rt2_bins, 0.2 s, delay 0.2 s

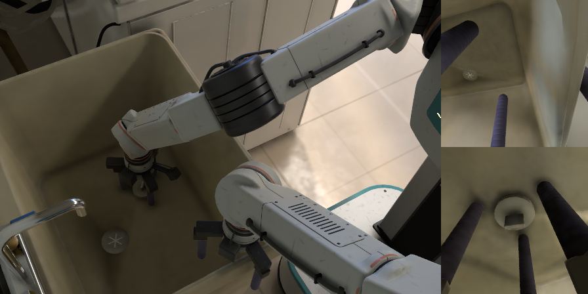R 556 -441 15, 0 0 -100, 0 100 0, 80. L 506 -92 265, 0 0 -100, 0 100 0, 116. Camera 765 198 1215, -31 -45 -83, -87 49 5

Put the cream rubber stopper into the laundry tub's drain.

0 128 128 128 128 128 128 168 128 128 128 128 128 128 0
